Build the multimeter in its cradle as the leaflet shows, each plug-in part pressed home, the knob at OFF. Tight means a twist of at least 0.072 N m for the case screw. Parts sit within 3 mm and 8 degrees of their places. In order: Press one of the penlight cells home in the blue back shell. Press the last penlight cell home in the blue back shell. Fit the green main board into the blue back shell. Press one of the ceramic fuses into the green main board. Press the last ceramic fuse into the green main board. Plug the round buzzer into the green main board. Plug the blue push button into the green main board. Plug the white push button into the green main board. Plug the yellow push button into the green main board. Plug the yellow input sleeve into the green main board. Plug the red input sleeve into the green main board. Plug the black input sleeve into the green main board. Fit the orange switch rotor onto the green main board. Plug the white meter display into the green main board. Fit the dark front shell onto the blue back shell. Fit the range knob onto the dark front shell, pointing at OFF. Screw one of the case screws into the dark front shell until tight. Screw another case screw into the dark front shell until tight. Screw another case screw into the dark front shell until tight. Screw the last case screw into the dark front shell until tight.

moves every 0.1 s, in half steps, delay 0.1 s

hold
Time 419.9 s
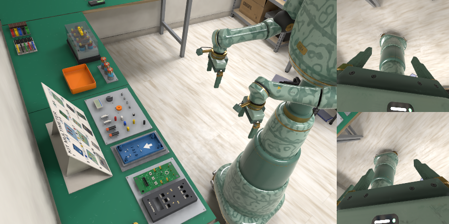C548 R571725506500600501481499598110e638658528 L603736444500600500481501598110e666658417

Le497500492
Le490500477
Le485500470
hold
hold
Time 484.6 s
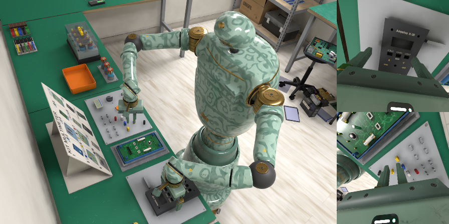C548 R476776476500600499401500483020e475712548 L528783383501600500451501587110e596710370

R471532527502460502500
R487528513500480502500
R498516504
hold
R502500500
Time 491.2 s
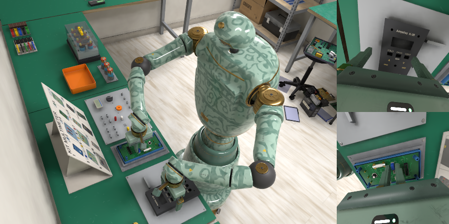C548 R490781439500600500413500451014e487718510 L528784382501600500451501587110e596710370

R486450533
R471468561
R458490586500500498505
R453502598
R453504600
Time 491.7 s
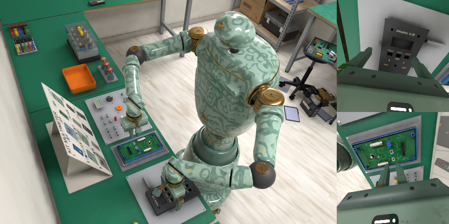C548 R482773454500600500413500451019e480712523 L528784383501600500451501587110e596710370

R453506600
R453508598
R453508598
R455512596
R463524582
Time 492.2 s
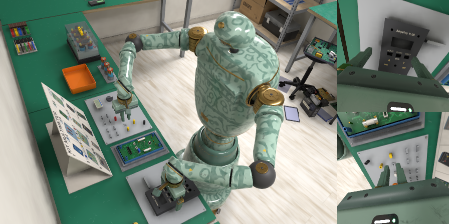C548 R470775480500600500413500451019e476713549 L528783383501600500451501587110e596710370

R471534563
R482534536
R492530517
R499516506
R500504502
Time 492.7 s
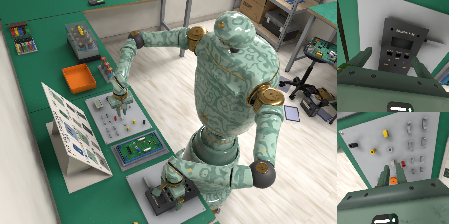C548 R464783492501600500413501451019e477717562 L528784383501600500451501587110e596710370

hold
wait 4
R502512500500502502500
R502522498
R502526498
R500520500
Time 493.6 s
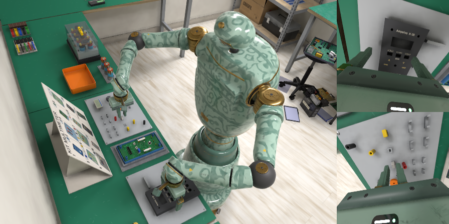C548 R464786492500600500412500452019e478719562 L528783383501600500451501587110e596710370

R500512502
hold
hold
R502498500500500500481
hold
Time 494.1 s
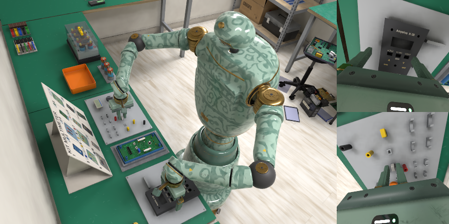C548 R464789492500600500412500452019e478720561 L528783383501600500451501587110e596710370

hold
R502500500
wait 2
R502486498
R502468496
R507446489
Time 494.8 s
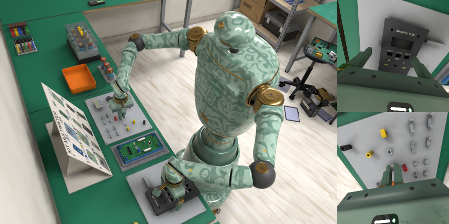C548 R464788492500600501412500452008e478720561 L528784383501600500451501587110e596710370

R512436479
R523440456
R533452433
R539472418
R542488410
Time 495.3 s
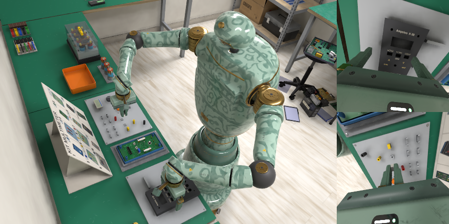C548 R469773482500600500412500452008e476713554 L528783383501600500451501587110e596710370

R544498408
R544500410
R544502410
R544506412
R536516425
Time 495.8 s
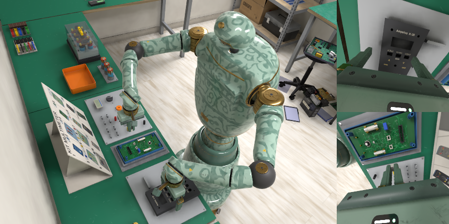C548 R480772457500600501412501452008e478712529 L528783383501600500451501587110e596710370

R526528444
R516530467
R507526487
R502516498
hold
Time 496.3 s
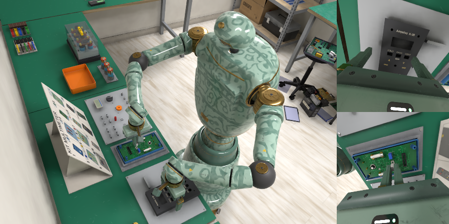C548 R486779444500600501412500452008e483716516 L528783383501600500451501587110e596710370

hold
hold
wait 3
R500506500498498500500
R500516500
R500518502
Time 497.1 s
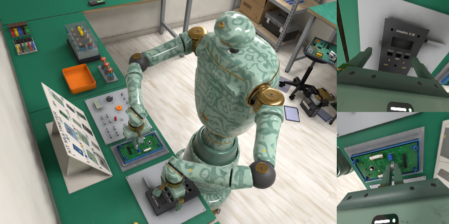C548 R486781444500600500413500451008e484717516 L528783383501600500451501587110e596710370

R502514502
R502512500
R500512500
hold
hold
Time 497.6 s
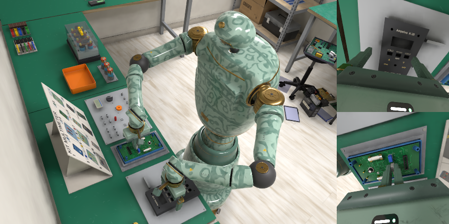C548 R486783444500600499413500451008e484719516 L528783383501600500451501587110e596710370

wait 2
R500506500
R500500500
hold
R500500500500500500510
R502500500500500500506
hold
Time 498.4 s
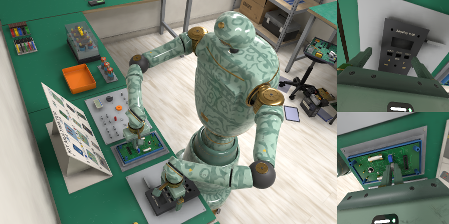C548 R486783444500600500413500451016e484719516 L528783383501600500451501587110e596710370

hold
R500498502
hold
R500498500
hold
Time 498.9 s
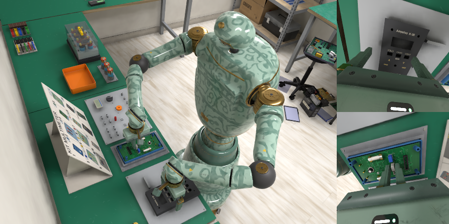C548 R486783444500600500413500451014e484719516 L528783383501600500451501587110e596710370

hold
R502484502
R500468504
R494458515
R486458533
R475472560
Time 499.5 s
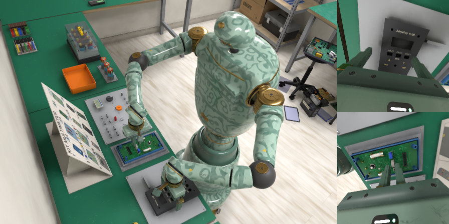C548 R486778446500600500413500451014e482716518 L528783382501600500451501587110e596710370

R465490583500500500505
R462504592
R462512588
R468524575
R478534556
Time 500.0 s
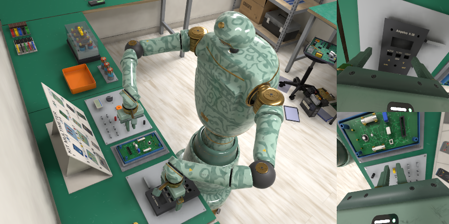C548 R477775466500600499413499451019e476714538 L528783383501600500451501587110e596710370

R488536533
R494528515502500500500
R498514504
R502504500
R502500500
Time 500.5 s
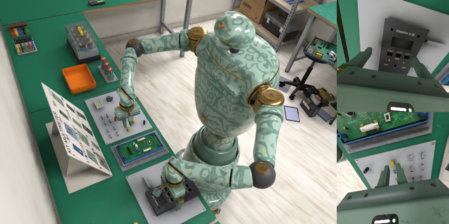C548 R473783474500600500413500451019e477718546 L528783383501600500451501587110e596710370

hold
hold
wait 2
R502510500
R502522500
R500526500
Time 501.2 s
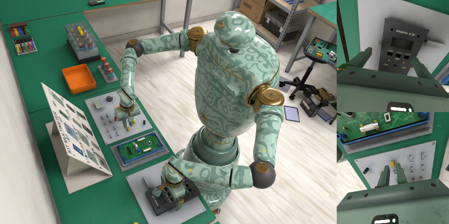C548 R474784474500600500413500451019e477719546 L528783383501600500451501587110e596710370

R500522500
R502512500
hold
hold
R500500502500500500481
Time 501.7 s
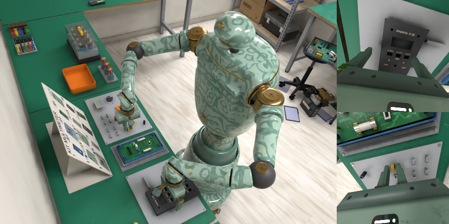C548 R474789474500600500413500451019e477722545 L528783383501600500451501587110e596710370

hold
hold
R500498500
hold
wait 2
R502486500
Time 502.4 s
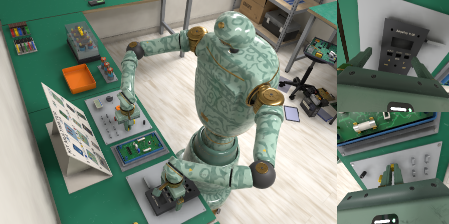C548 R474789474500600500413500451008e477722545 L528783383501600500451501587110e596710370

R502470498
R503452492
R508442485
R516440462
R525448440
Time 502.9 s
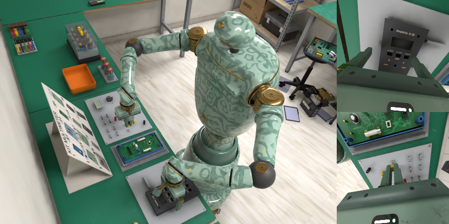C548 R475778472500600500413500451008e476716544 L528783383501600500451501587110e596710370

R532470423
R535494419
R529516433
R522528450
R511530471
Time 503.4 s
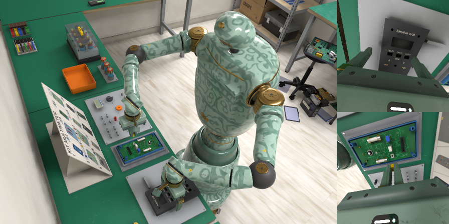C548 R482775452500600501413501451008e479713525 L528784382501600500451501587110e596710370

R505526489
R502514498
hold
hold
hold
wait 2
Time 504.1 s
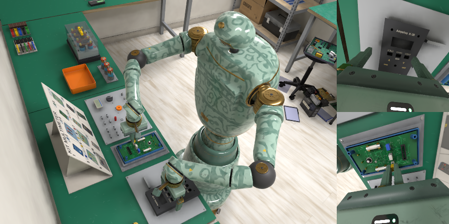C548 R483779450500600500413500451008e481717521 L528783383501600500451501587110e596710370

hold
R500508502
R500518502
R500518500
R502514500
R502514500
R500512502
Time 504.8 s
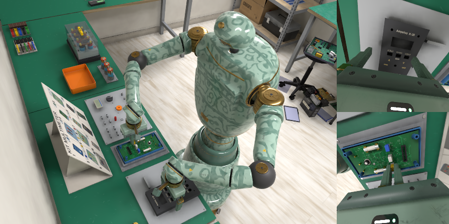C548 R483783450500600500413500451008e482719521 L528784383501600500451501587110e596710370

R500512502
hold
hold
hold
R500506502
R500500502
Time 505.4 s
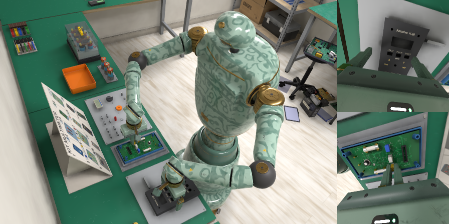C548 R483783450500600500413500451008e482719521 L528783383501600500451501587110e596710370

hold
R502500500500500500510
R502500500500500500506
hold
hold
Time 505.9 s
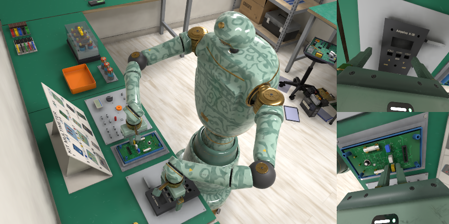C548 R483784450500600500413500451014e482719521 L528783383501600500451501587110e596710370

hold
hold
R500486502
R500470502
R499456508500498500500
R500450520500494500500
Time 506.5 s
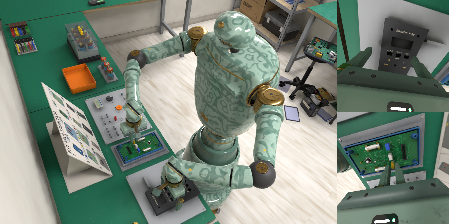C548 R483779450500600500413500451014e481717522 L528783383501600500451501587110e596710370

R495464548500486500500
R492486578500478500507
R490500593500474500500
R490506595500472498500
R492512594502472498500
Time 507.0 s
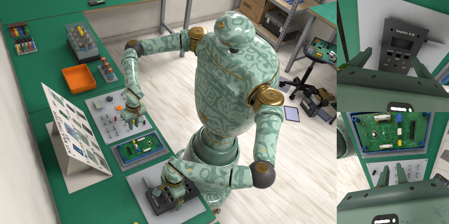C548 R481774467500600499423499437021e477714537 L528783383501600500451501587110e596710370

R492518590502474500500
R492528574502480500500
R494536554502486500500
R497534530500492500500
R500524514500496500500
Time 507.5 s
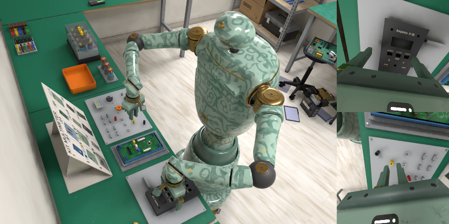C548 R479780486500600500436500423021e477718557 L528783383501600500451501587110e596710370

R502512504
hold
hold
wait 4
R502512500
R502526500
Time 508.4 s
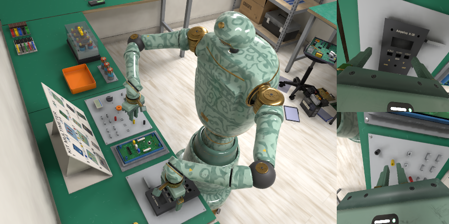C548 R479783487500600500437500423021e478719559 L528783383501600500451501587110e596710370

R500528500
R500522500
R502512500
R500504502500500500500
hold
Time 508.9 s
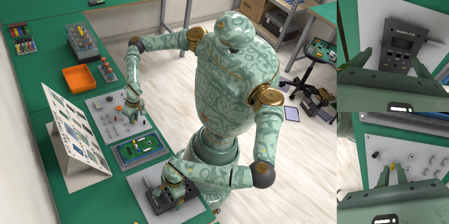C548 R479789487500600500437500423021e478723558 L528783383501600500451501587110e596710370

hold
R502498500500500500479
hold
hold
hold
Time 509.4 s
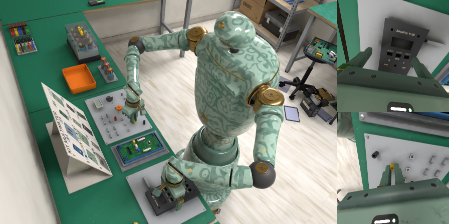C548 R479789487500600500437500423011e478723558 L528783383501600500451501587110e596710370

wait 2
R500484500
R502464498
R509444489
R521432476
R539438454
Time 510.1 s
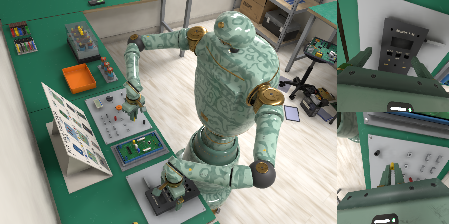C548 R480782486500600500437500423011e477719558 L528783383501600500451501587110e596710370

R553454433
R563476420e500494409
R567492417
R567500417
R565504419
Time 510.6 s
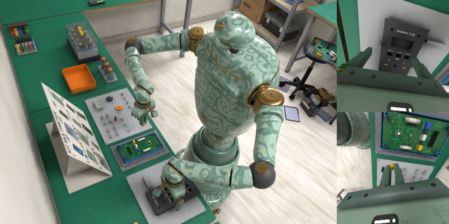C548 R494772468500600501437501423011e476714538 L528784383501600500451501587110e596710370

R558512428
R549522441
R530526465
R514526485
R504516496
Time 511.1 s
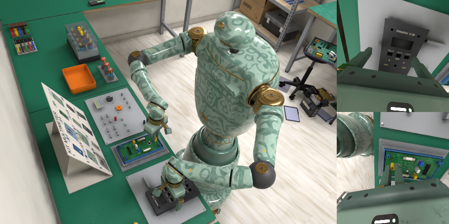C548 R508776451500600501437501423011e482716518 L528784382501600500451501587110e596710370

hold
R500500500500498500500
hold
hold
hold
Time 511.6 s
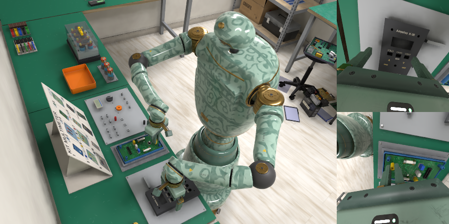C548 R508778450500600500437501422011e483718517 L528783383501600500451501587110e596710370

hold
R500506502
R500516502
R500518502
R502514500
R502512500
R500512500
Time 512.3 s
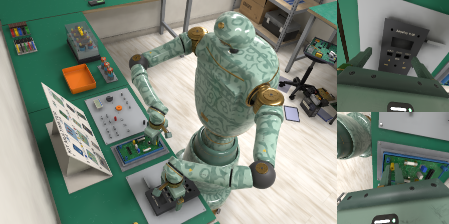C548 R508782450500600501437501422011e483720518 L528783383501600500451501587110e596710370

hold
hold
R502502502
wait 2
R502508502
R502514502
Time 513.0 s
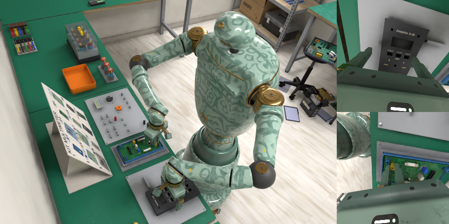C548 R508783450500600500437500422011e484721518 L528783383501600500451501587110e596710370

R502518502
R500524502
hold
hold
hold
R502512502
